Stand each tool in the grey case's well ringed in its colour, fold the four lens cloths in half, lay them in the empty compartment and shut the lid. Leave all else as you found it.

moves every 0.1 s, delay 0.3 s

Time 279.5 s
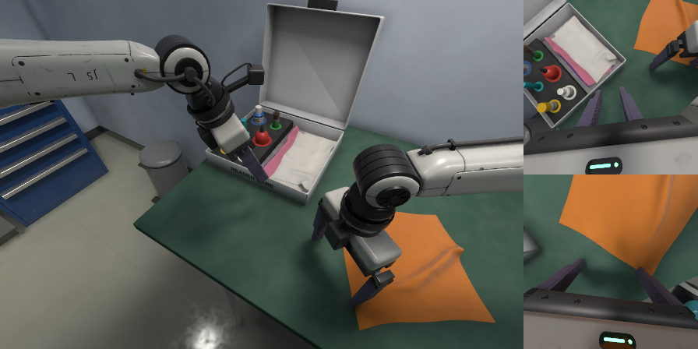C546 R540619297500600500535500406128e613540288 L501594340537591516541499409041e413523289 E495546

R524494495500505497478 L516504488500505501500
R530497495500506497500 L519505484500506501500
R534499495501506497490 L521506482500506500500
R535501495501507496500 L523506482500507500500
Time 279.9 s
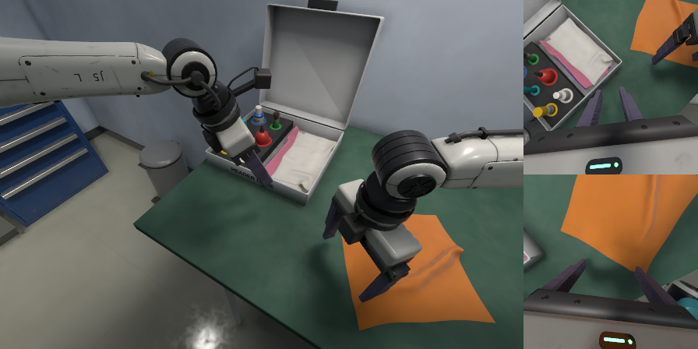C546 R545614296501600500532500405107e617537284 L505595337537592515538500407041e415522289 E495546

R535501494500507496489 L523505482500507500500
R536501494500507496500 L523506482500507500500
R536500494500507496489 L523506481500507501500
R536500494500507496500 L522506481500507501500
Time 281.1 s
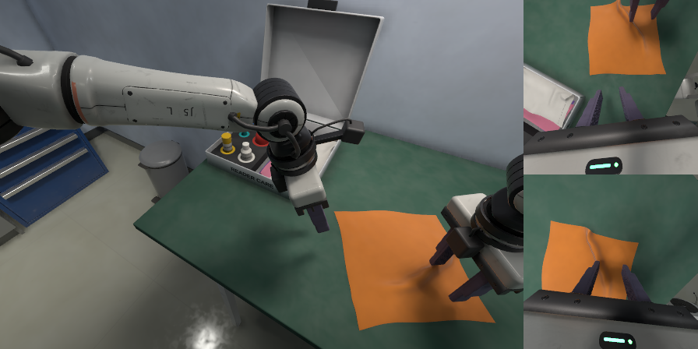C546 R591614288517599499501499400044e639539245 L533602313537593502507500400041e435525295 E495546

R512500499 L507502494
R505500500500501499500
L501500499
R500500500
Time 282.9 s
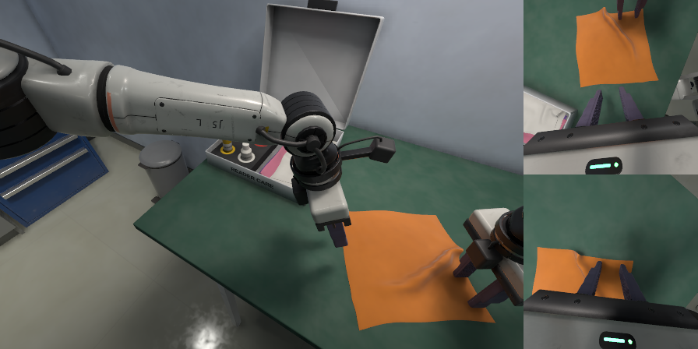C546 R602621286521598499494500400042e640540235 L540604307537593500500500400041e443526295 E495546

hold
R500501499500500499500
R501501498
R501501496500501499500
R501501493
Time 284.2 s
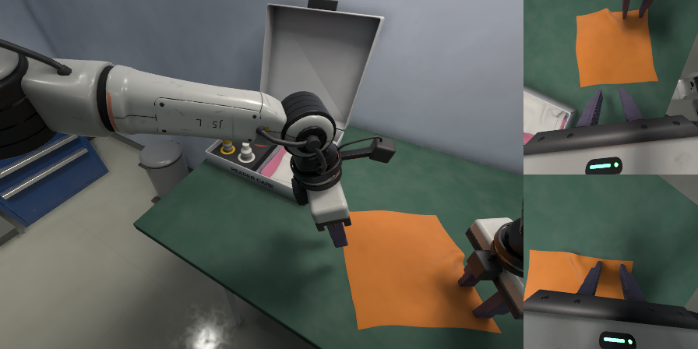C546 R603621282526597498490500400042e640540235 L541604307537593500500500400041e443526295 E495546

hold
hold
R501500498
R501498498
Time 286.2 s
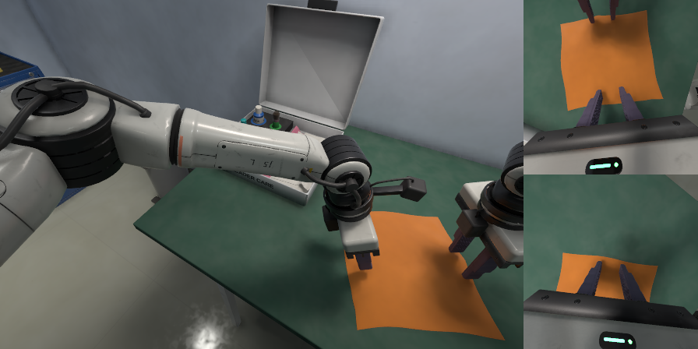C546 R605617298524597498493500400042e639540245 L555617301539592497494499400041e457536295 E495546

R500504500 L500504500
R500503500 L500503500
R500502500 L500502500
R500502500
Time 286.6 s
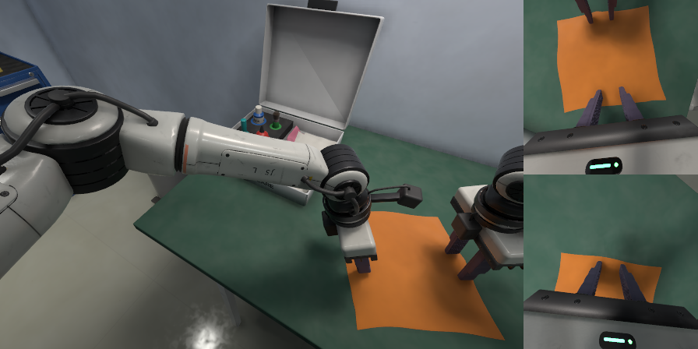C546 R605620298524597498493500400042e639540245 L555620301539592497493499400041e457538295 E495546

hold
hold
R500501500500500500494 L500502500500500500494
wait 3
L500502500500500501497
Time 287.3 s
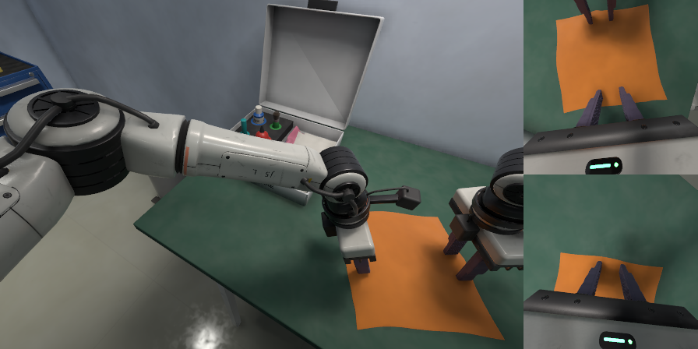C546 R605621298524597499493500400042e639540246 L555621302539592497493500400040e457538295 E495546

R500501500500500500497
hold
hold
R500501500500500501494 L500502500500500500494
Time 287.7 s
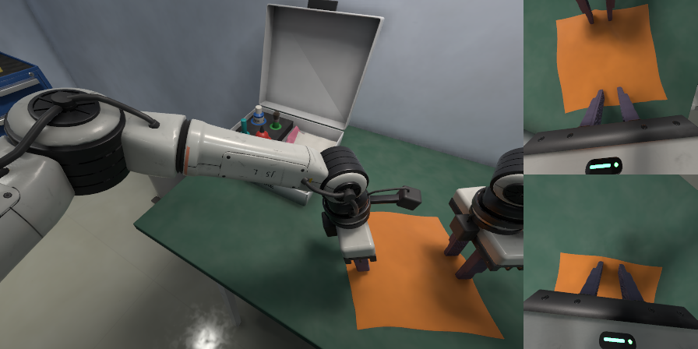C546 R605621298524597499493500400034e639540246 L555621302539592497493500400032e457538295 E495546

hold
R501501500500500500497 L500502500500500500497
hold
hold
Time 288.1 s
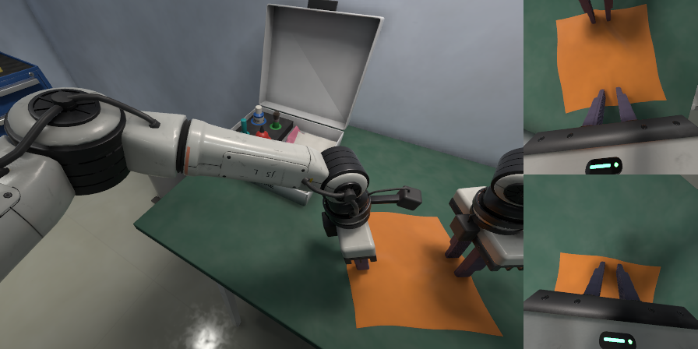C546 R604621298524597499493500400028e639540246 L555621302539592497493500400026e458538295 E495546

hold
R500501500500500500494 L499502500500500500494
hold
R500501500500500500497 L500502500499500500497
hold
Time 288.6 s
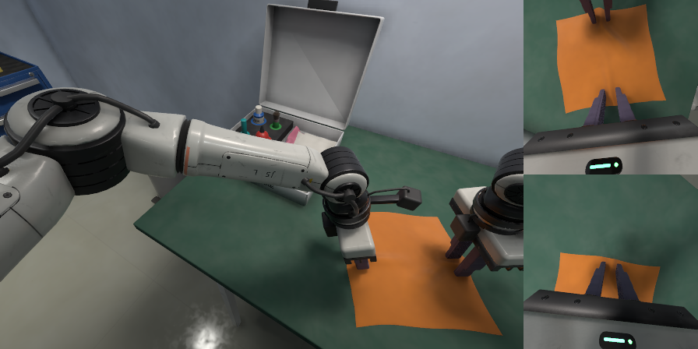C546 R605621298524597499493500400025e639540245 L555621302539592497493500400024e457538295 E495546

L499502500500500501500
hold
R500501500500500500494 L500502500500500500495
hold
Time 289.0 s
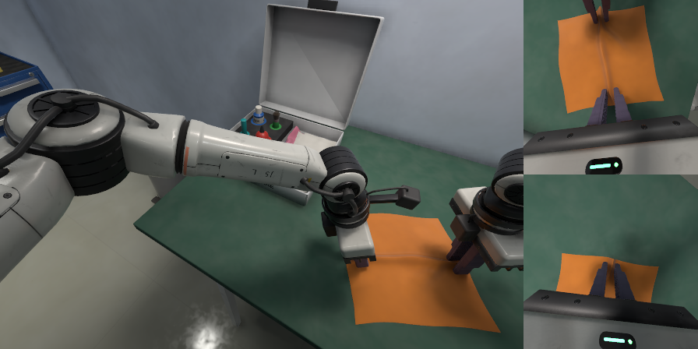C546 R605621298524597499493500400016e639540245 L555621302539592497493500400016e457538295 E495546

R500501500500500500497 L500502500500500500497
hold
R500501501500500500503 L499502500500500501503
hold
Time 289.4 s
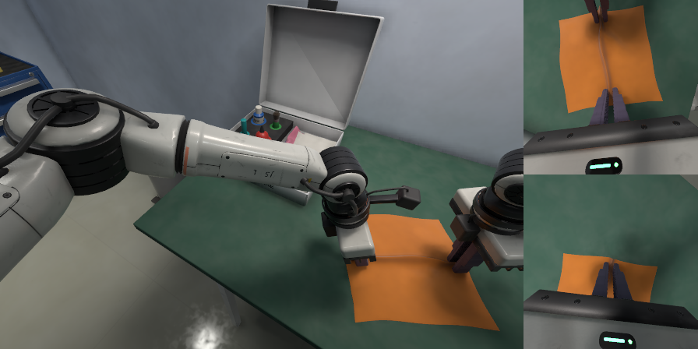C546 R605621298524597499493500400011e639540245 L555621302539592497493500400011e457538295 E495546

R500501500500500500497 L500502500500500500497
R500501500500500500497
L499502500500500500497
hold
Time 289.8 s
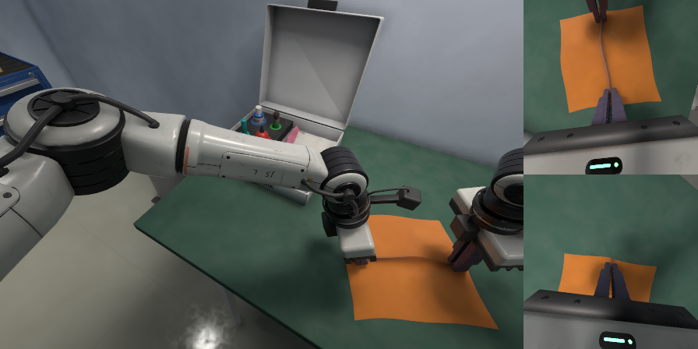C546 R604621298524597498493500400007e639540246 L555621302539592497493500400006e457538295 E495546

L499502500500500501497
hold
R501501500500500500497
L499502500499500500504
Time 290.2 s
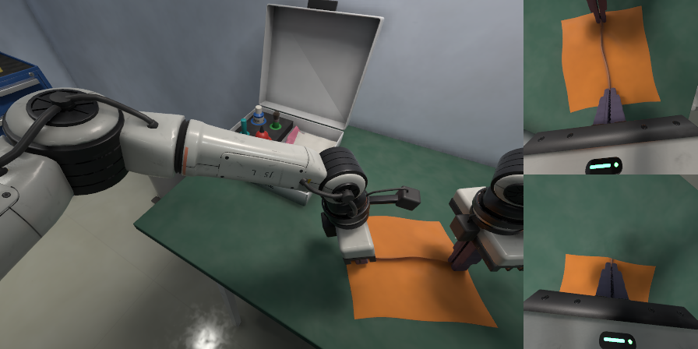C546 R604621298524597499493500400002e639540246 L555621302539592498493500400003e457538295 E495546

hold
R500501500500500500504 L499502500500500501500
hold
hold
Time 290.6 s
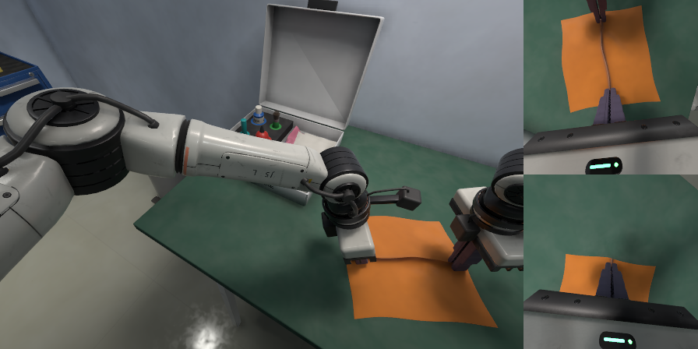C546 R604621298524597499493500400002e639540245 L555621302539592497493500400002e457538295 E495546

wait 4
R501500501 L499500500
R501497501 L499497500
R500492500 L500493500
R500488500 L500488500
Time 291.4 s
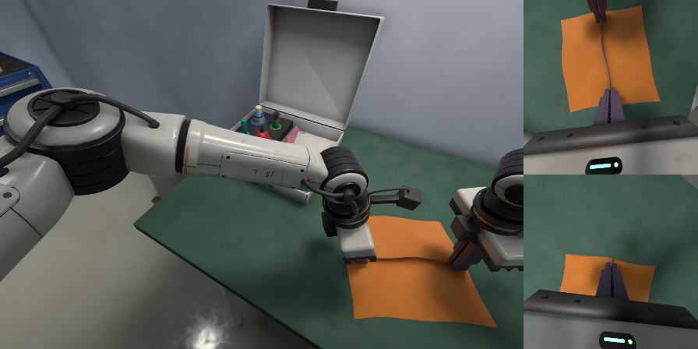C546 R604621298524597499493500400002e639540245 L555621302539592497493500400002e457538295 E495546

R500484500 L500484500
R500481500 L500481500
R500478500 L500479500
R500477500 L500477500
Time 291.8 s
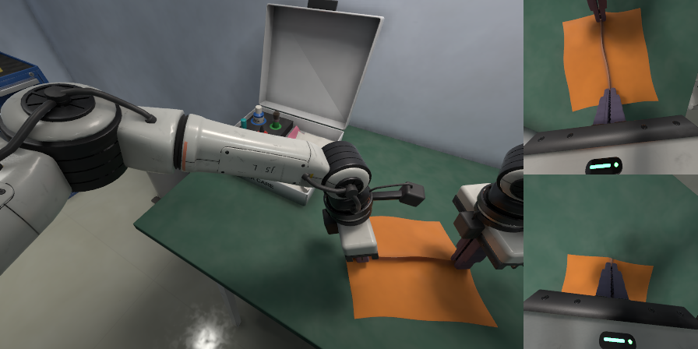C546 R605618298524597499493500400002e639540245 L555618301539592497493500400002e457536295 E495546

R500475500 L500474500
R500474500 L500474500
R500473500 L500473500
R500474501 L500473500
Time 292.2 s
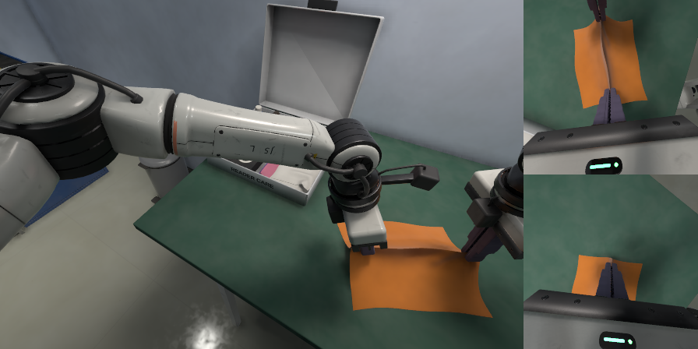C546 R604609298524597499493500400002e639539243 L555609302539592497493500400002e456531295 E495546

R499475503500499500500 L499475501500499500500
R497477506500498500500 L498478503500498500500
R494482512500496499500 L496482505500496499500
R492485518500494499500 L494485507500493499500
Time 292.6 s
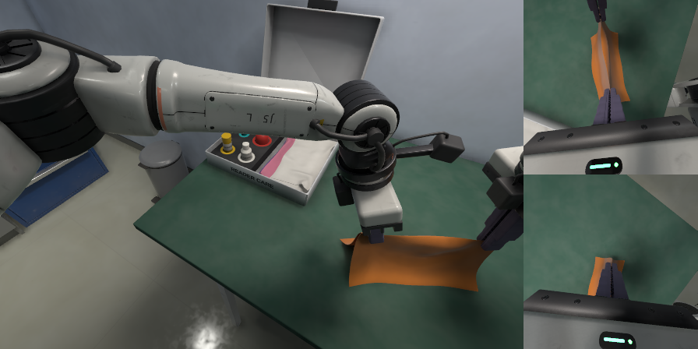C546 R604597298524597499493500400002e639538244 L555597301539592497493500400002e455526294 E495546

R490488523500492499500 L492488508500491499500
R489490526500490499500 L491490510500491500500
R488491527501490499500e490493524 L491491511500491500500
R488491527501490499500e490491522 L491491510500490499500
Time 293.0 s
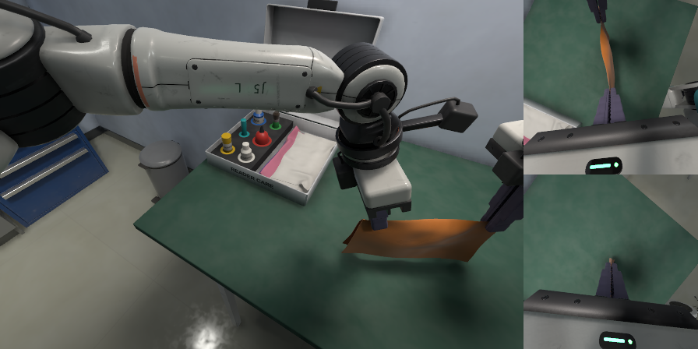C546 R602588303525597500499500400002e637536250 L553588303539592500500500400002e452521294 E495546

R488491526501490499500 L490490510500490499500
R487491526501490500500 L490490510500491499500
R488491527501491500500 L490491511500491499500
R488490527500491499500 L490491511500490499500
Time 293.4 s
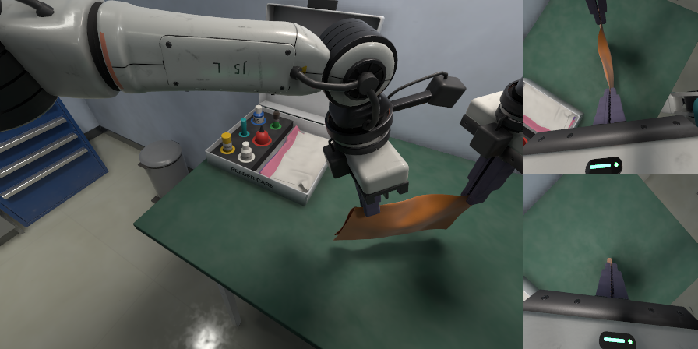C546 R597584314526597504514500401002e633533261 L549584308540592506514500401002e448517293 E495546

R488491527500490499500 L491492511500490500500
R488493527501490499500 L493493511500490500500
R489496528502490500500 L495495513500490500500
R489497529502490500500 L497497514500490500500
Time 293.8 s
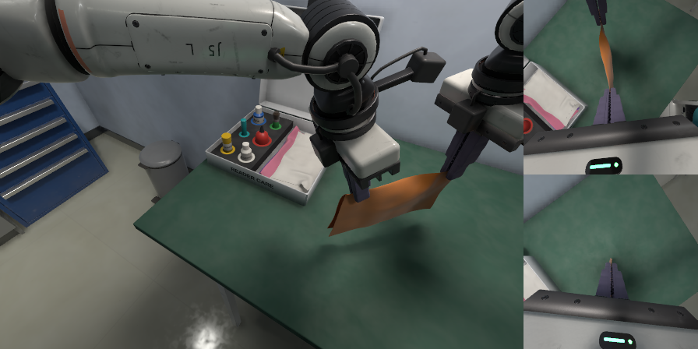C546 R592580326526596507528500404002e628531271 L545580313540591512528500404002e444513292 E495546

R490498529502490500500 L499499515501490500500
R489500529502489500500 L500500516501490499500
R490500530502489500500 L500500516501490499500
R489500530502490500500e487495512 L500500516500489500500
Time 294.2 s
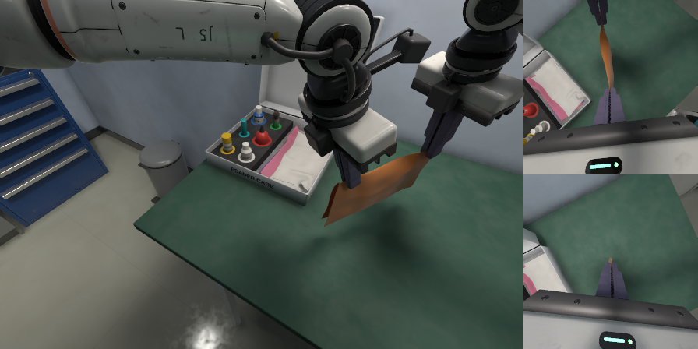C546 R587578339525596512542501409002e622530278 L543577318538591517542499409002e444511291 E495546

R490500530502490500500 L500500516500489500500
R490500530502490500500 L500499516501490500500e509495498
R489500530501489500500 L500499516501490499500e510495498
R489500529502489500500 L500500516501489499500
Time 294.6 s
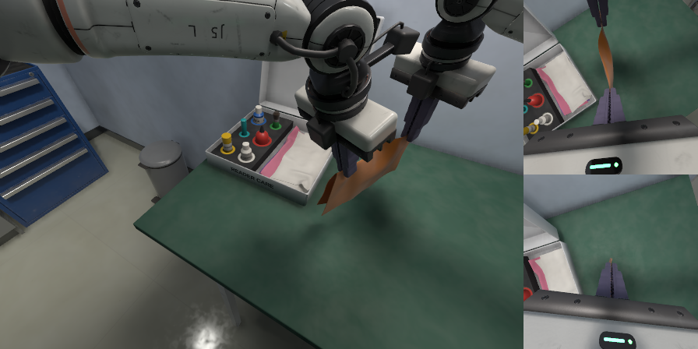C546 R582578351522596518556502417002e616529284 L543577325535591524556500417002e446510291 E495546

R489500529502490500500 L500500516500490499500
R490500530502490500500 L500500516500490500500
R489501529502490501500 L499501515500490500500
R489501527502490501500 L500502515501490500500
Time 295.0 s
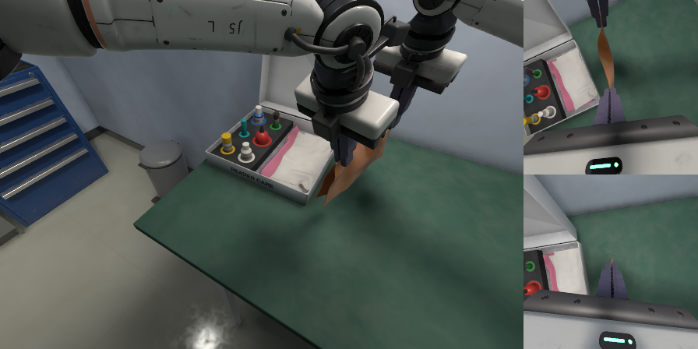C546 R578578365519596523568504427002e609528290 L543577332532590530569500427002e450508290 E495546

R489502524502491500500 L500502514501491500500
R489504522502492500500 L499504512500492500500
R490506518501493501500 L499506511500493500500
R492507514501494501500 L500508509500494500500
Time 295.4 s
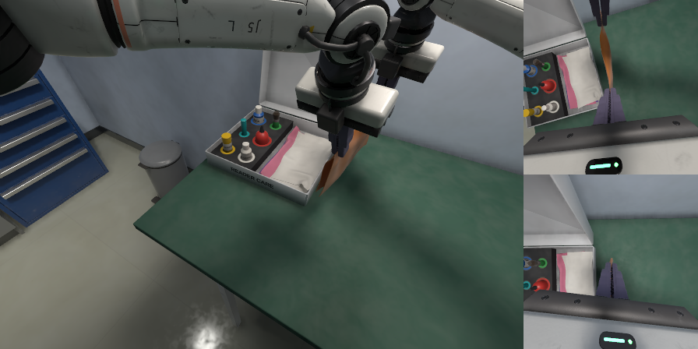C546 R573578377514595527578506438002e601529296 L543578339527590534579500438002e454509289 E495546

R495509510501496501500 L500509506501496500500
R497511506501498501500 L500511504501498500500
R498511503501499501500 L500511501
R499510501501500501500 L500510500
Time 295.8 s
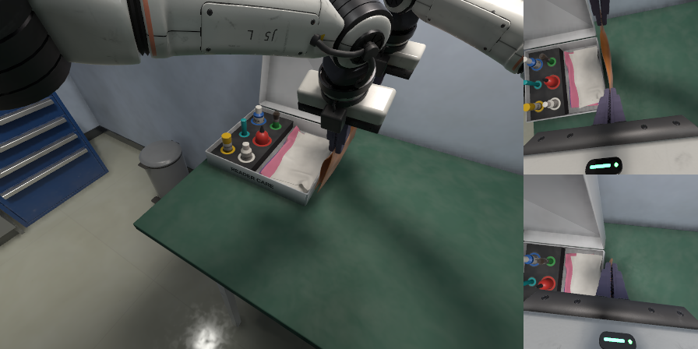C546 R569580385511595529585507447002e594530299 L542580344523590537585500447002e458511289 E495546

R500508500 L500508500
R500505500 L500505500
hold
hold
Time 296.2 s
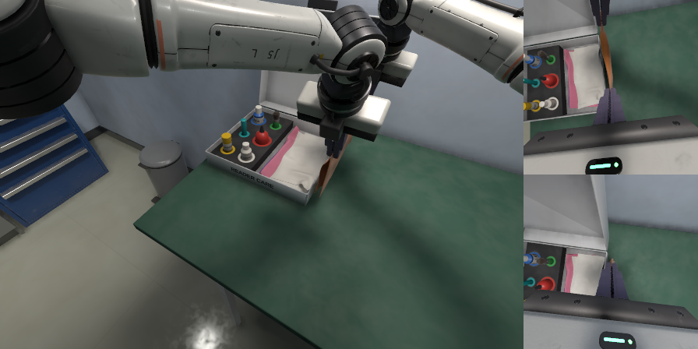C546 R568585387509595531586509449002e594532299 L542585345522590538586500449002e459513290 E495546

hold
hold
hold
hold
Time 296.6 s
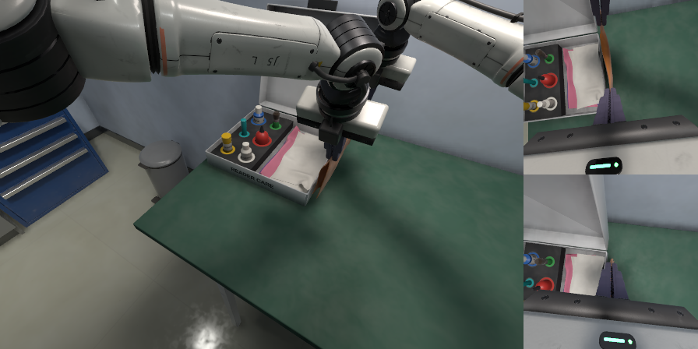C546 R568586387509595531585509449002e595533299 L542586345523590538586500449002e459513290 E495546

hold
hold
R499500501 L498501501499500500500
R497501502501500501500 L496502502
R493503504 L493503504
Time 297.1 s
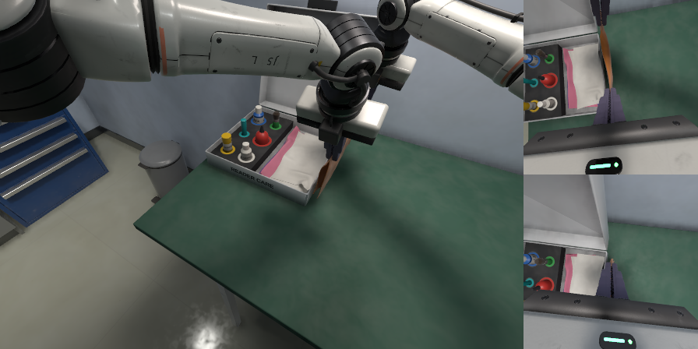C546 R568586387508595531585509449002e595533299 L542586345522590538586500449002e459513290 E495546

R490505506502500501500 L490504506
R486506508502500501500 L487506508
R485508509502500501500 L484508509
R483511510503500502500e491502503 L483511509501500500500
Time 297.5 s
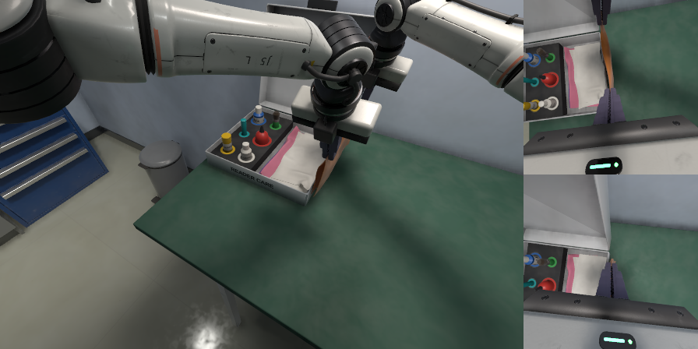C546 R566587388507595532585511449002e594533300 L540587346523590537586500449002e457514291 E495546

R483513510503500502500 L483513510
R483513510503500502500 L483515510501500499500
R483515510503500503500 L483515510
R483515510504500503500 L483515510
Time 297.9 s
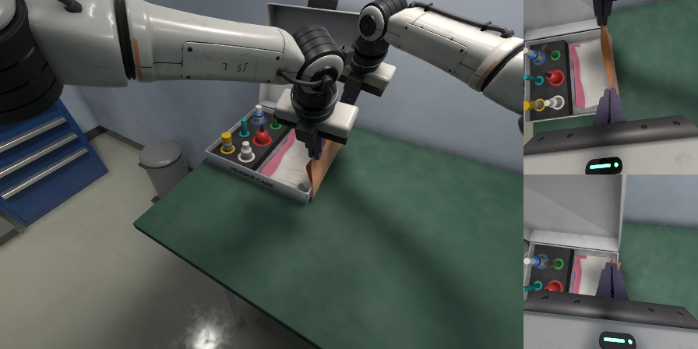C546 R559591392506593535585514449002e589534302 L533590350523590538586500449002e452515292 E495546

R485514509504500503500 L485514509501499500500e491503502
R486512508503500503500 L485513508e491503502
R486512508503500502500 L486512508501500500500e491505502
R486512508504500502500 L486512509e491506501
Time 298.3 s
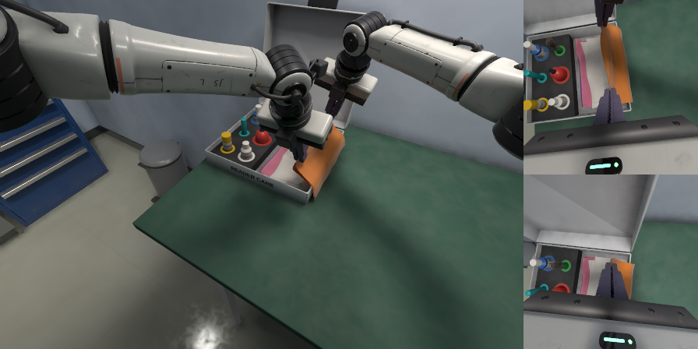C546 R552597397502592540584520450002e585538303 L526597355524589538586499449002e446518293 E495546

R487512508504500502500 L487511508
R488511508503501503500 L488511507
R489510507503501503500 L488510507
R489510506503500502500 L488510507501500499500
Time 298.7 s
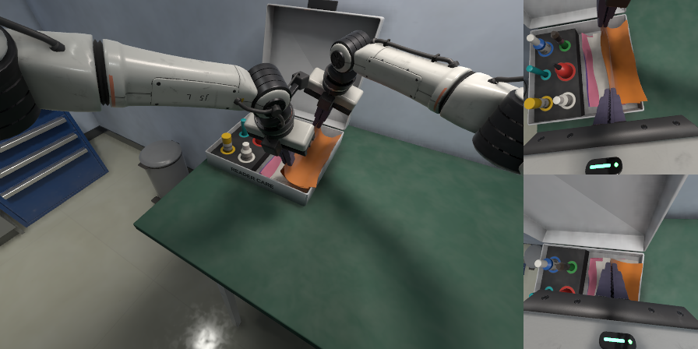C546 R546603400499590544583525451002e582541304 L520603358524589540586500449002e443521294 E495546

R489510506503500502500 L489510506
R489510506503500502500 L490510506500500500500
R490509506 L491509506
R492507506502501501500 L491508505
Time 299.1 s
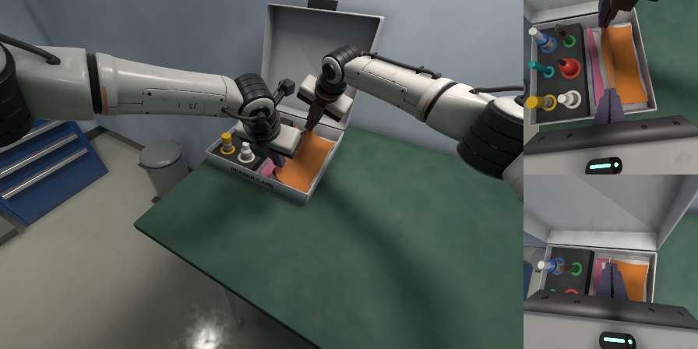C546 R541607403496588548582530451002e579544304 L515607361524588540586500449002e439524295 E495546

R492506505502501502500 L492507505
R494506504 L493505504
R495505503 L495504503
R496503502 L496502502
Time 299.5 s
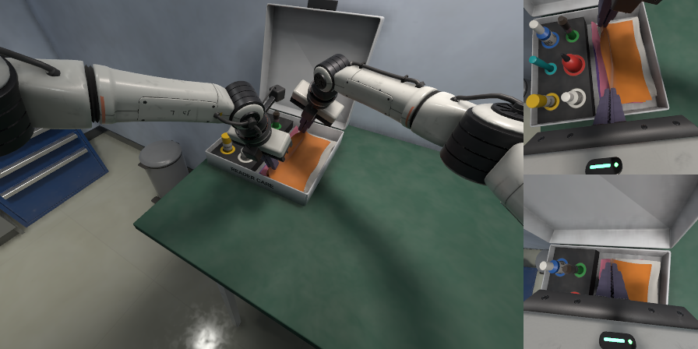C546 R536611406495586551581533452002e575547305 L511611364524588540586500449002e437527295 E495546

R498501501 L498501501
hold
L500501500
hold
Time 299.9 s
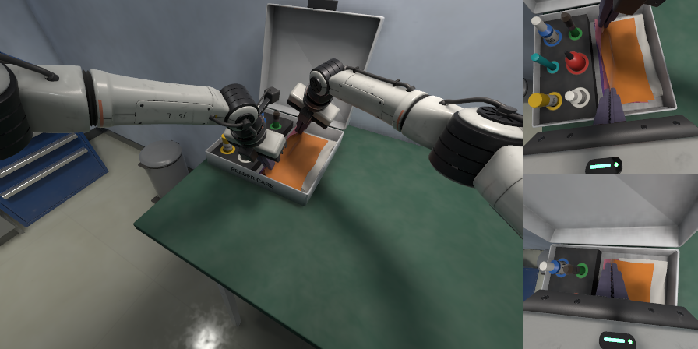C546 R535613407494586551581534452002e571548305 L508613365524588540586500449002e436528295 E495546

hold
E500498
E494483
E486461
E480444
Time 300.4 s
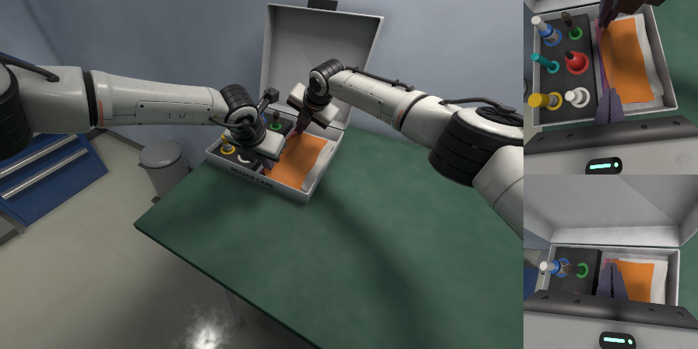C546 R534613407494586551581534452002e571548305 L508613365524588540586500449002e436528295 E495546

E482448
hold
hold
hold
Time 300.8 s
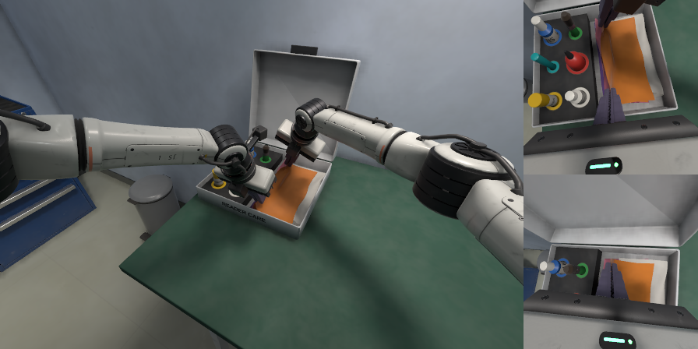C536 R524617407491586551583534457002e567552308 L500617364522588541589500454002e432532290 E492537

hold
hold
hold
hold
hold
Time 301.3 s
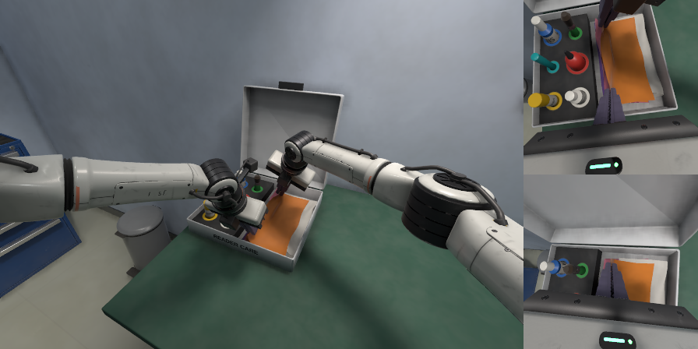C532 R519618407490586550585534459002e564554309 L497618363521588542590500456002e430534287 E490532

hold
R500500501500500501520 L500500500500500500520
hold
R500500500
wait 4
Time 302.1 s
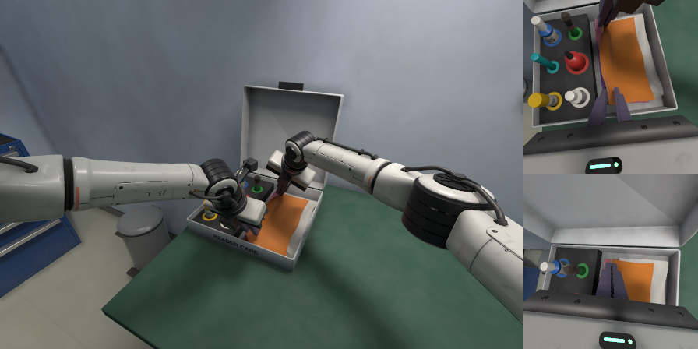C532 R519618407489586550584535459002e564554309 L497618363521588542590500456023e430534287 E490532

hold
R500498500 L500497500
R500495500500500499500 L500495500
R499490500 L500490500
R499486500 L499486500501500499500
R499482500499499500500 L499482500
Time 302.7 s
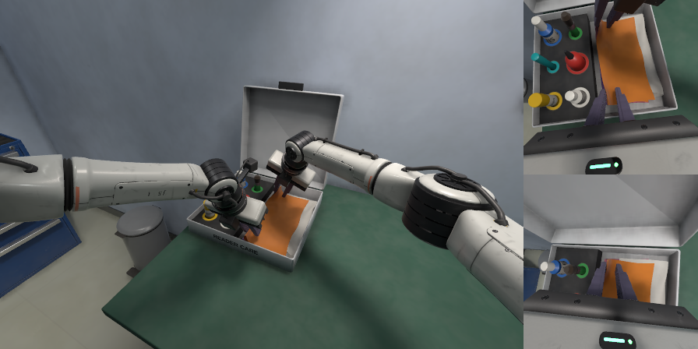C532 R519618407489586550584535459022e565554309 L497618363521588542590500456022e430533287 E490532

R499480499498499499500 L499480500501500500500
R499479499 L499479499501500500500
R499480500499500499500 L499479500
R500482500 L500482500501500499500
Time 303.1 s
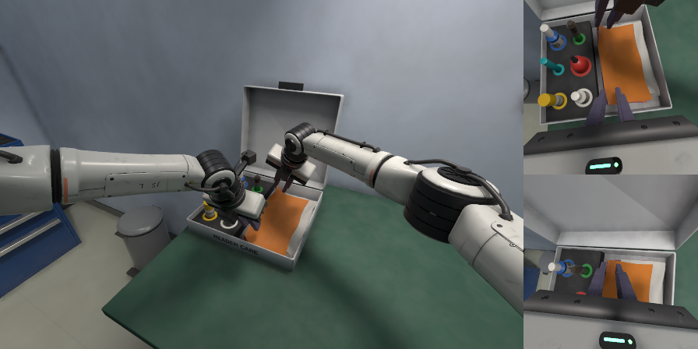C532 R518612407489586550585534459022e564551309 L496612363521588543590500456022e428530287 E490532

R499485500 L499485500
R500489500 L499489500
R499493500499500499500 L500493500
R500497500
